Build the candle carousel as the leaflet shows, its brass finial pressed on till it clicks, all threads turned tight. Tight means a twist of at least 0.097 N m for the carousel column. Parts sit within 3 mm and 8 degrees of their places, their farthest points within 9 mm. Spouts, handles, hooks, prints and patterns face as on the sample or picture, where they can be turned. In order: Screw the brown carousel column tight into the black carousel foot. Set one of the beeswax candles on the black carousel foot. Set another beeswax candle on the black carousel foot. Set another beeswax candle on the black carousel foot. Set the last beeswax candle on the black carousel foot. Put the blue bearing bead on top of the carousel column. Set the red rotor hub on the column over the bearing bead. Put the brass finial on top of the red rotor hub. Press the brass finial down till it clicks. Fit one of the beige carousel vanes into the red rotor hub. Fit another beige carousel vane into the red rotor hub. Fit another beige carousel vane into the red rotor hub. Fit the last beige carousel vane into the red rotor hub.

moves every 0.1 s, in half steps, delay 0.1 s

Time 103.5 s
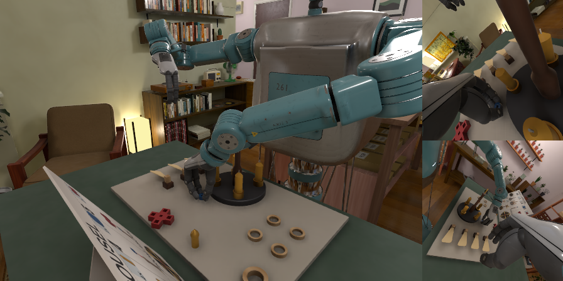C520 R469537444500600500530500405035t515522624i521572625m504572625e470512532 L492588386500600500576500435008t515468625i524443625m507446625e572514348

L500462500m499506497e502468492
L503432501e506454487
L507410500e513442484
L512396504e518436483
L516392506e522434486
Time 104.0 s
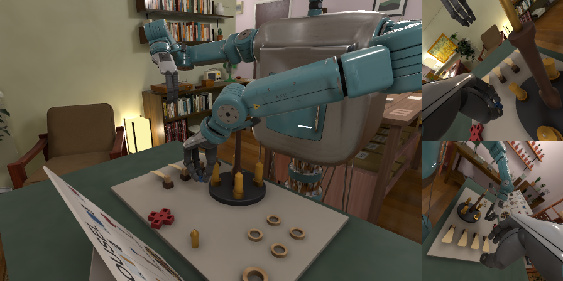C520 R469537444500600500530500405035t515522624i521572625m504572625e470512532 L493569386500600500576500435008t516467625i524442626m506447625e574501345

L524394511e527434487
L532396512e533432488
L541400519
L549408523
L559420528
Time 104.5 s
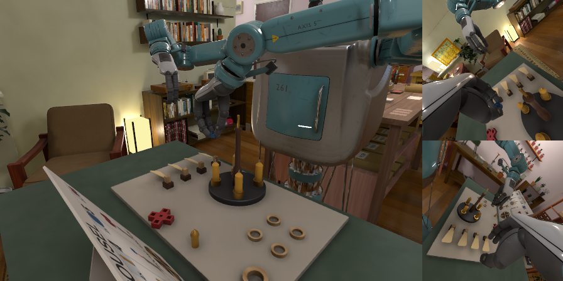C520 R468537444500600500530500405035t515522624i521572625m504572625e470512532 L503542390499600500576500435008t516467625i524442626m506447625e583484342

L566434531
L559458528500498500500
L543482522e529474497
L524500511t500488496i498507497
L509508506
